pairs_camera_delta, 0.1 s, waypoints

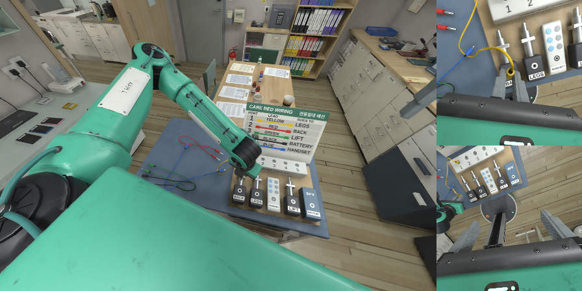R 380 -41 231, 0 62 79, 91 32 -25, 110. L 109 112 607, 14 44 89, 79 49 -37, 12. Base. Head 24 52. Camera 745, 0 -61 -79

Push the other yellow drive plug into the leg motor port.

R: position x=+0 y=+0 z=+1 rotation rx=+0.1 ry=+0.1 rz=+0.0 | L: position x=+24 y=+10 z=-7 rotation rx=+5.7 ry=+9.6 rz=+3.9 grip=-12 | base forward=+0 left=+0 turn_left=+0.0 | head pan=-0.1 tilt=+0.0
